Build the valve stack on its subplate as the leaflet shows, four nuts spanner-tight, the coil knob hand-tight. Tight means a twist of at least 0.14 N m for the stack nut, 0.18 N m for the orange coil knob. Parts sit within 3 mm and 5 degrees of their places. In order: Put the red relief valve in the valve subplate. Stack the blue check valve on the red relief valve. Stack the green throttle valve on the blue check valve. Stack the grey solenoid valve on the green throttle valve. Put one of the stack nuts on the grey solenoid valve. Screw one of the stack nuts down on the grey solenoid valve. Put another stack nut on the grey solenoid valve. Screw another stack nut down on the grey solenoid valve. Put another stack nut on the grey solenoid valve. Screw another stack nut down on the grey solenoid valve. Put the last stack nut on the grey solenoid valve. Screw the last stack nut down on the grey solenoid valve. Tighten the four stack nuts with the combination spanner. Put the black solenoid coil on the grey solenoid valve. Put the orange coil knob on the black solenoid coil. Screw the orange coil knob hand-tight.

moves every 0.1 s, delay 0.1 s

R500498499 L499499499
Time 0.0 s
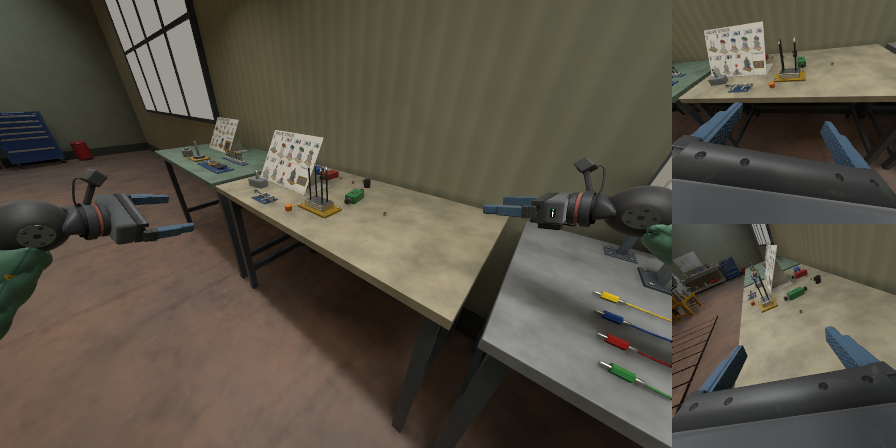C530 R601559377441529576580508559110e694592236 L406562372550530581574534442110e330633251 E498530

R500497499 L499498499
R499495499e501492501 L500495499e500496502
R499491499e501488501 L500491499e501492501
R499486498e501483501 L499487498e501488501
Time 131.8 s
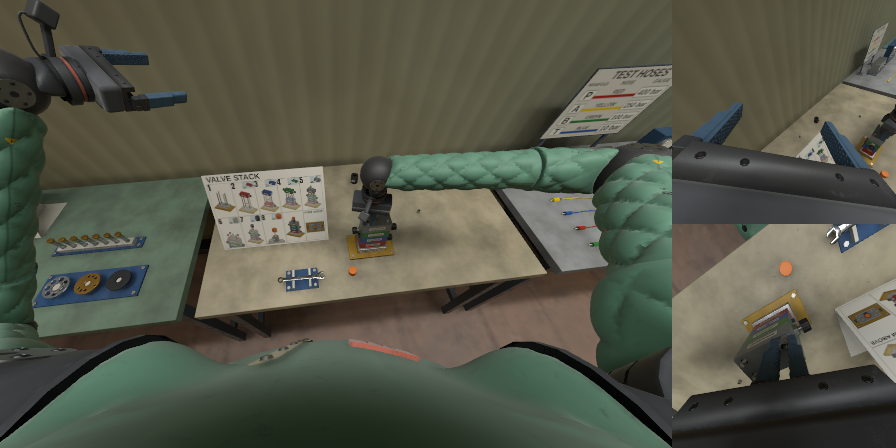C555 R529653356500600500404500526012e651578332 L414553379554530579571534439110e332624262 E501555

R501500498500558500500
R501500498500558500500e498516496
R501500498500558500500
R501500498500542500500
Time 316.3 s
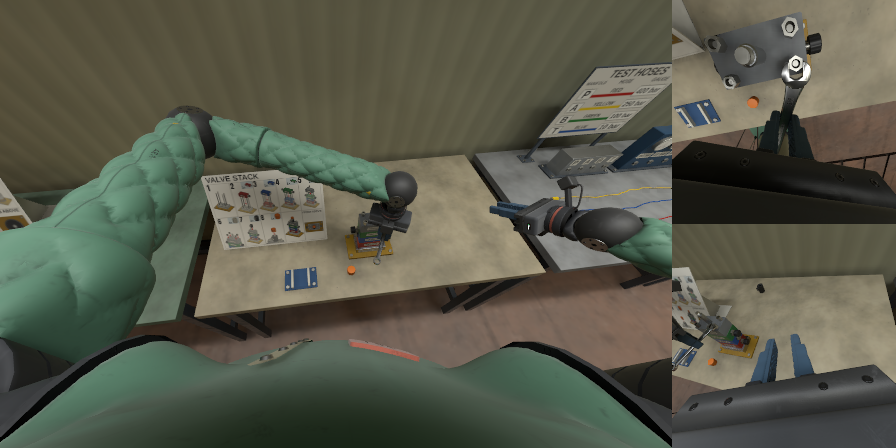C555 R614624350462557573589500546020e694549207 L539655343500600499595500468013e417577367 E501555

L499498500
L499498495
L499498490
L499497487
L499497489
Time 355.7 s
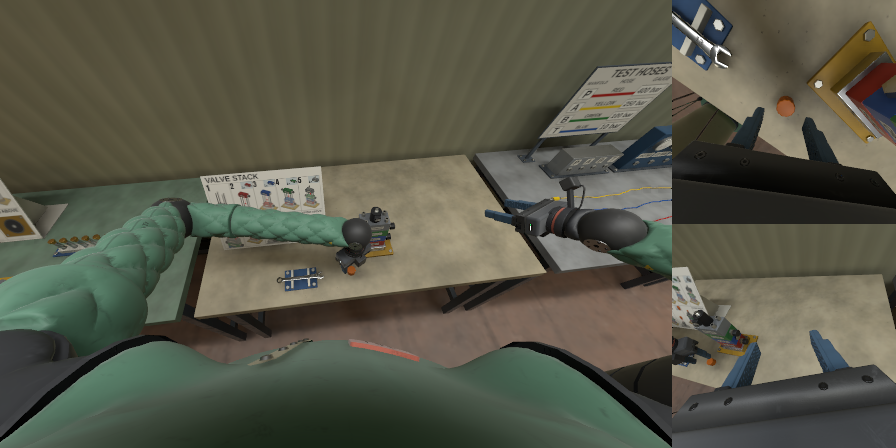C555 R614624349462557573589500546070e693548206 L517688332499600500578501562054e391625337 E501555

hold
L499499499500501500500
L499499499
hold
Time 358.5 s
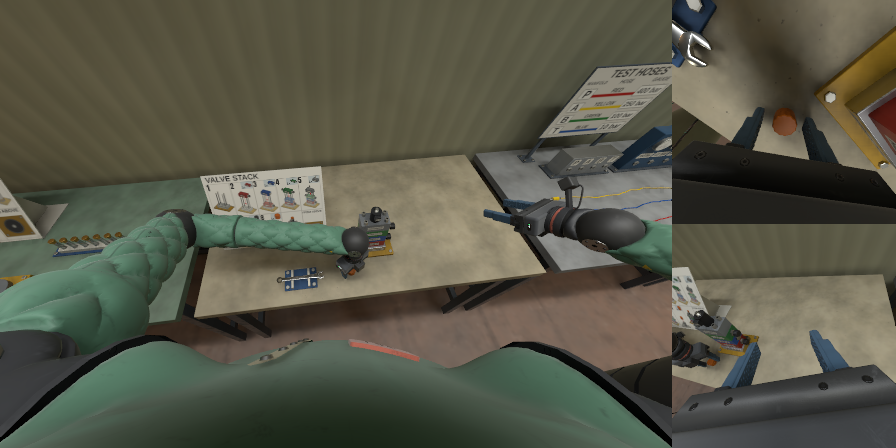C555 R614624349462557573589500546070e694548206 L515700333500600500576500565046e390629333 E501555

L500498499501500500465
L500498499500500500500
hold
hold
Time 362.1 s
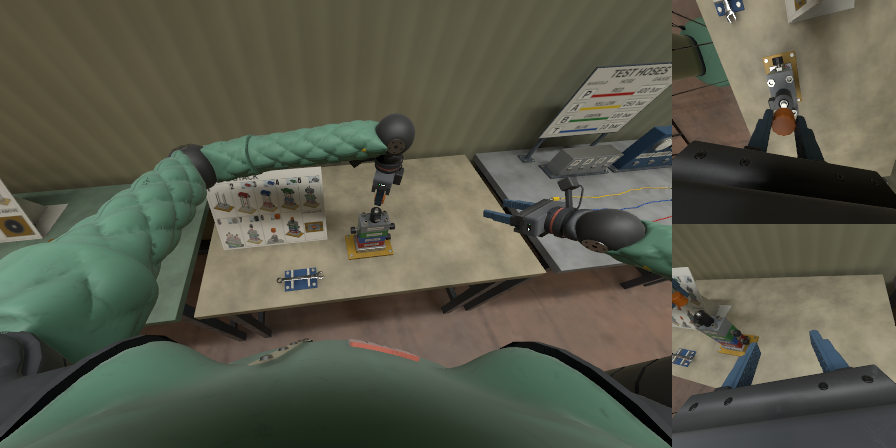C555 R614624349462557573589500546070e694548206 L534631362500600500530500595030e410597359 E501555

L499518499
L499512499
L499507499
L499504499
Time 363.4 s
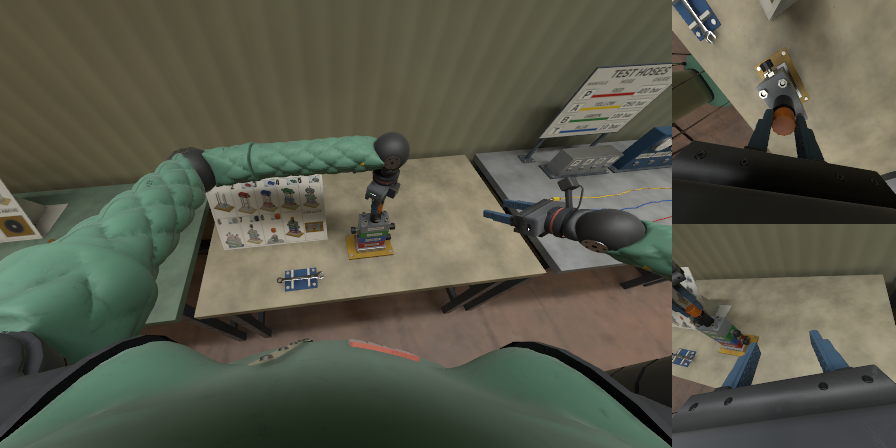C555 R614624349462557573589500546070e694548206 L535641362500600500566500575030e409598358 E501555

L499500498500557500500
L499499498500557500500
L499499497500558500500
L499499497500558500500
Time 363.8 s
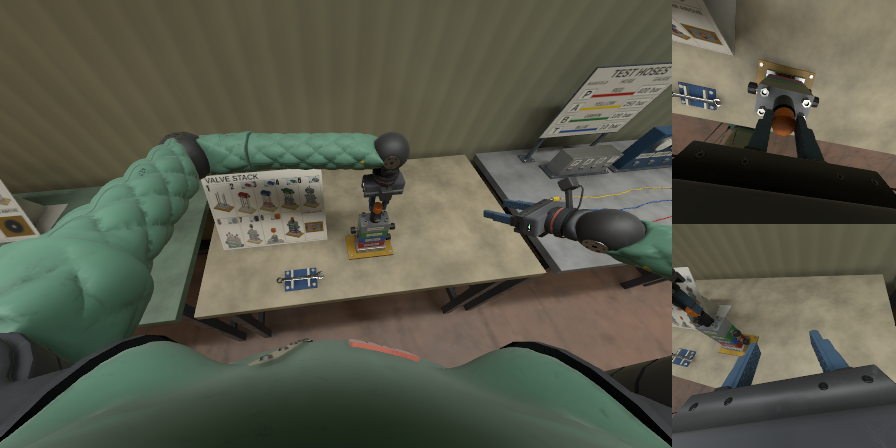C555 R614624349462557573589500546070e694548206 L535641362500600500600500501030e408590361 E501555

L499499497500557500500
L499499497500558500500e505479507
L498499497500558501500
L498499497500557501500
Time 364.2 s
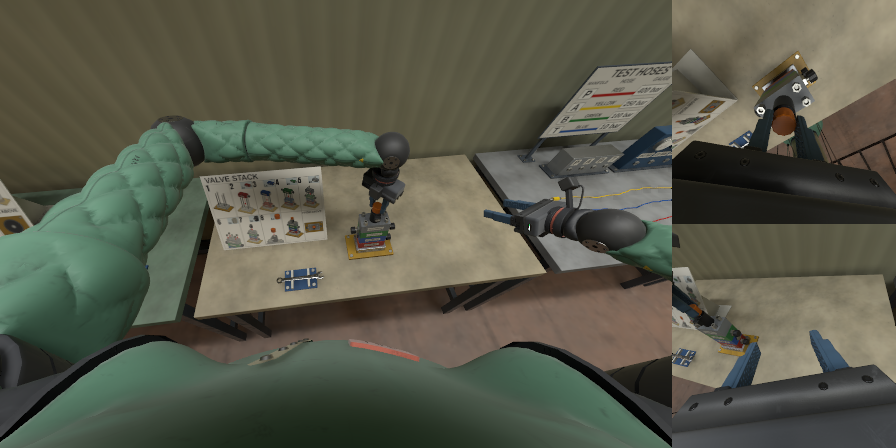C555 R614624348462557573589500546070e694548205 L535641362501600500568500427030e408581363 E501555

L498499497500557501500
L498499498500557501500
L498499498500557501500
L498499498500558500500
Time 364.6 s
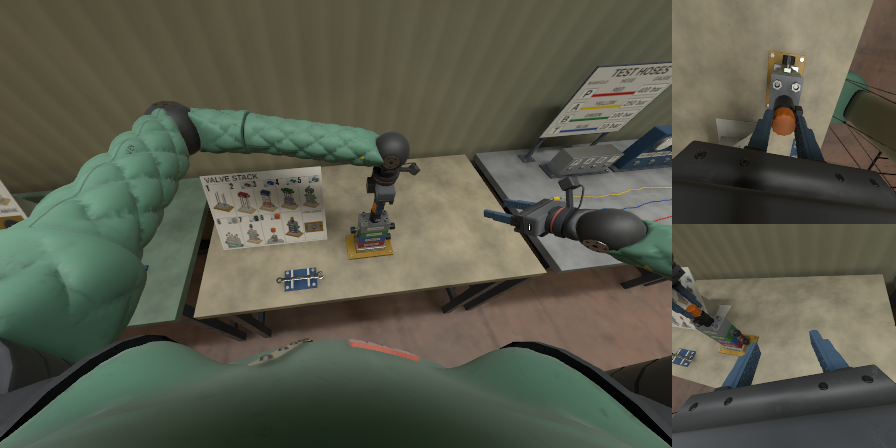C555 R613624348462557573589500546070e693548205 L535641361500600500491500400030e409574365 E501555

L498499498500557500500
L498499498501558500500
L498499499501556500500
L498499499501556500500
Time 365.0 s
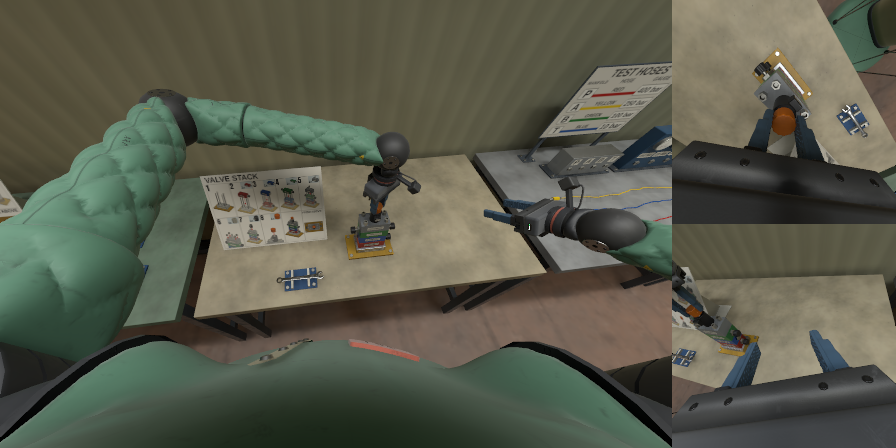C555 R613624349462557573589500546070e693548205 L535641361500600500415500448030e409567366 E501555

L498499499500557500500
L498499499500556500500e507486503
L498498499501556500500
L498498499501557500500
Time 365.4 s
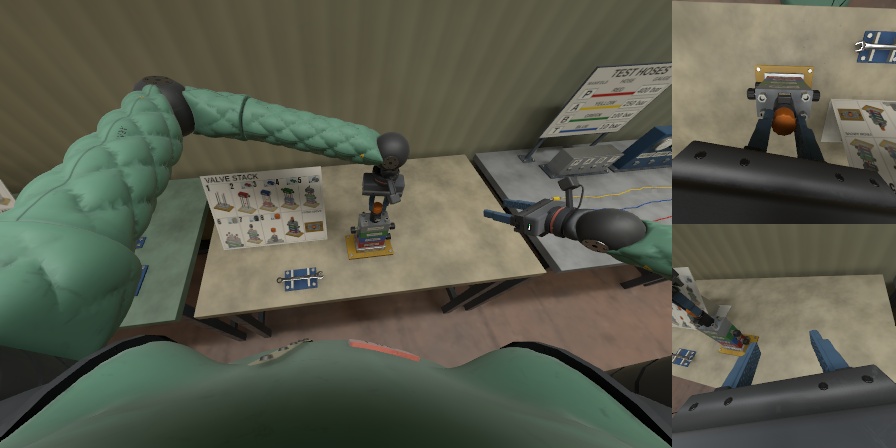C555 R614624349462557573589500546070e694548206 L535641361500600500402500519030e410563367 E501555

L499498499500556500500
L499498499500558500500
L499498499500556500500
L499498499500553500500
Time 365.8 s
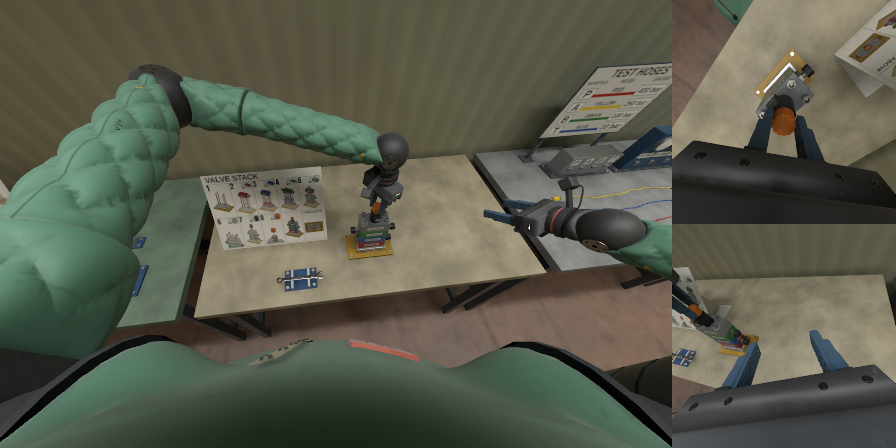C555 R614624349462557573589500546070e694548205 L534641361500600500448500585030e411558367 E501555

L499498499500533500500
L499498499500513500500
hold
hold
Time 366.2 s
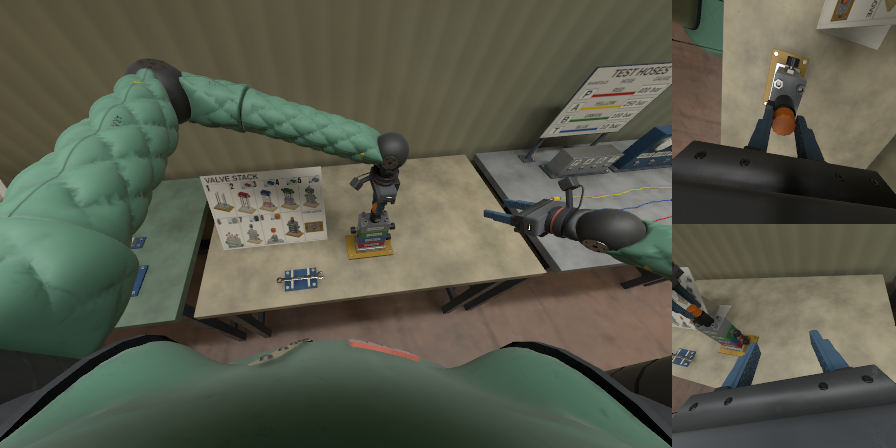C555 R614624349462557573589500546070e693548205 L534641361500600500485500599030e412556368 E501555

L500498499500500500510
L500497498500499500509
L500497498500494500500
L499498499500486500500
L499499499500469500500
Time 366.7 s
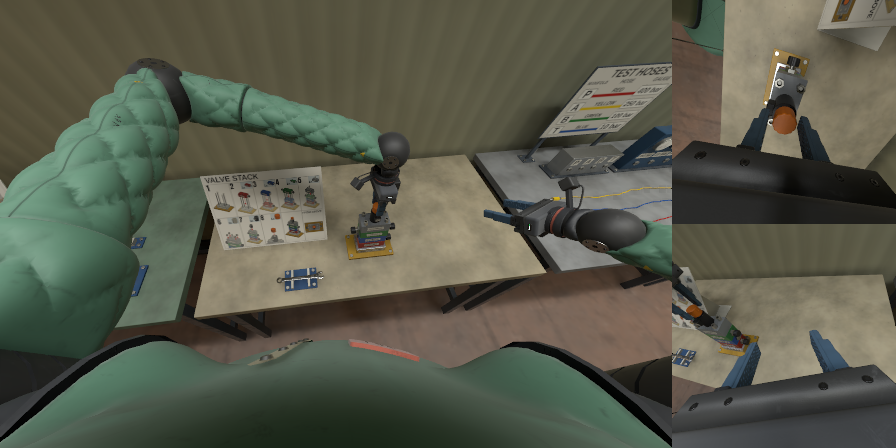C555 R614624349462557573589500546070e693548206 L535641361500600500479500598039e412556368 E501555

L498499499500454500500e502508500
L498499499500446500500
L499498499500444500500
L499499499500443500500
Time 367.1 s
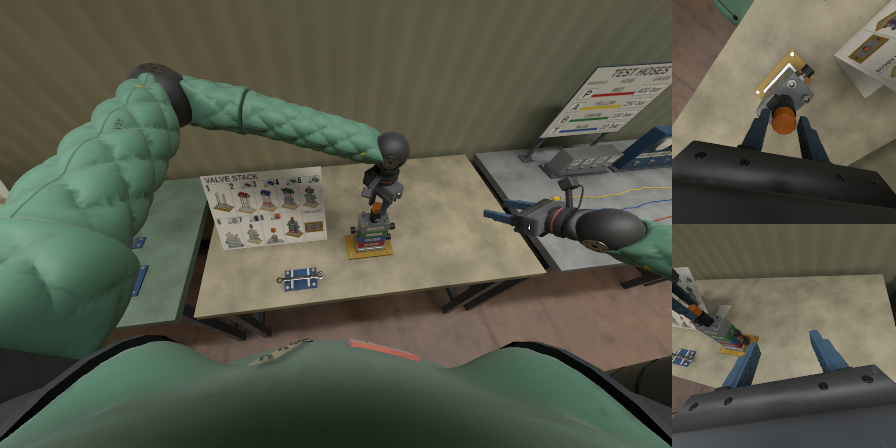C555 R613624349462557573589500546070e693548206 L534641361500600500430500572039e411558367 E501555

L499499499501444500500
L499499499501443500500
L499499499500442499500
L498499499500444499500
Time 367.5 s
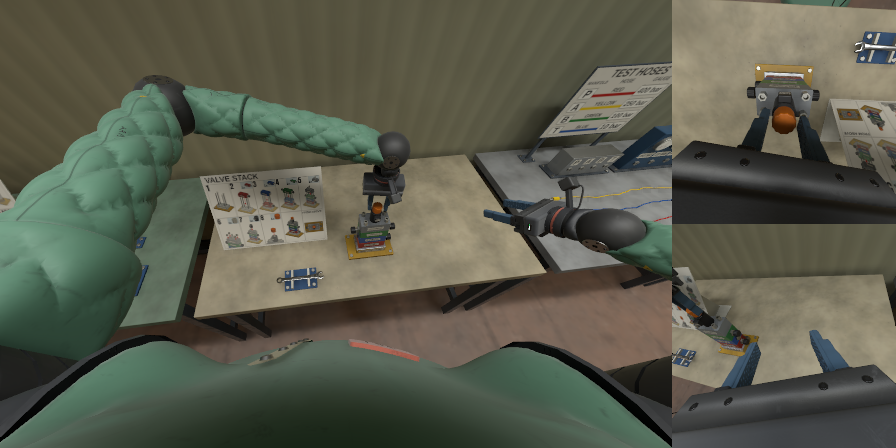C555 R614624349462557573589500546070e693548206 L535641361500600500400500496039e410563367 E501555

L499498499500444500500e502512499
L499499498500444500500
L500499499500443500500
L499499499500445500500
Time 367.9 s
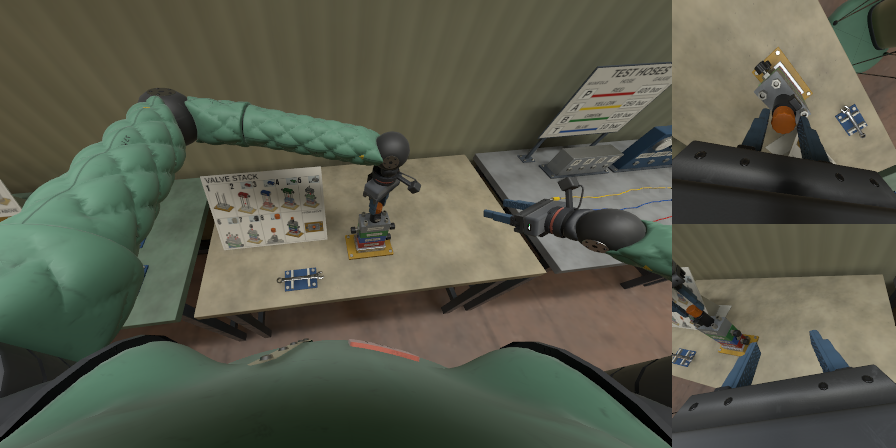C555 R614624349462557573589500546070e694548206 L534641361500600500436500423039e409569366 E501555

L499499499500444500500
L499498499501443500500
L499499498501443500500e503514498
L499499498500443500500
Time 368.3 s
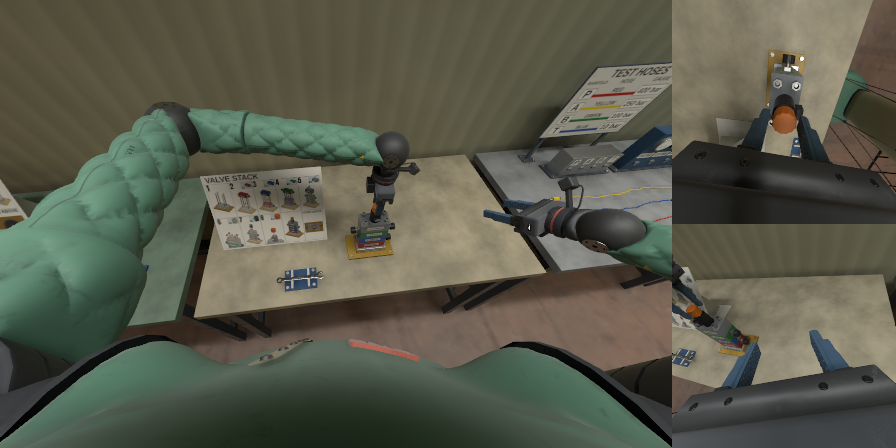C555 R614624349462557573589500546070e693548206 L535641362500600500512500401039e408575365 E501555

L499498499500443500500
L499499499500444500500
L499499499500443500500
L499499499500445500500
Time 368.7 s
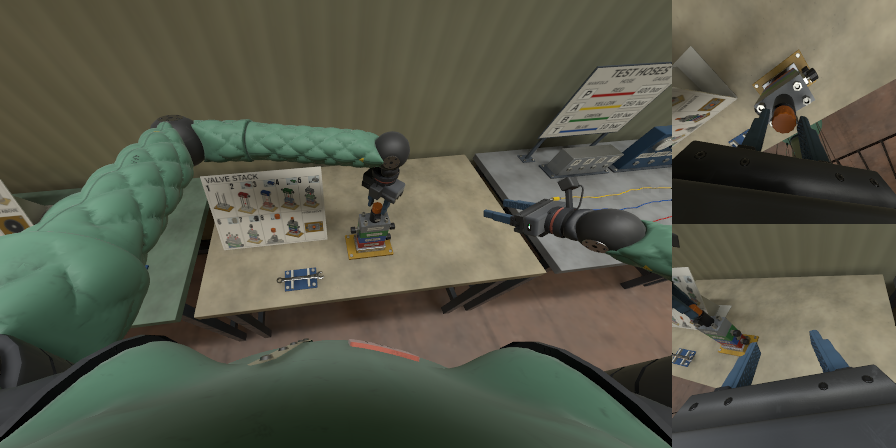C555 R614624349462557573589500546070e693548206 L535641361500600500587500451039e408584362 E501555

L499498499501443500500
L499499498501443500500e505517496
L499499499500443500500
L499499499500444500500
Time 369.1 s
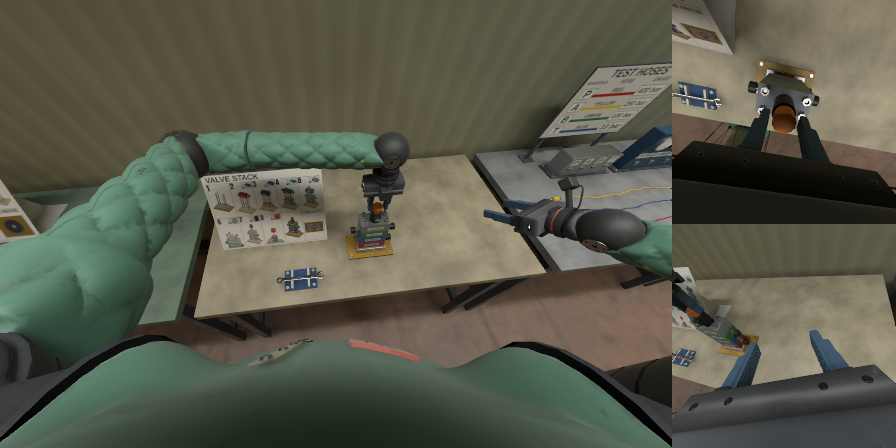C555 R614624349462557573589500546070e694548206 L535641361500600500595500532039e408591360 E501555

L499499499500444500500
L499499499500444500500
L499499499500460500500
L499499499500483500500
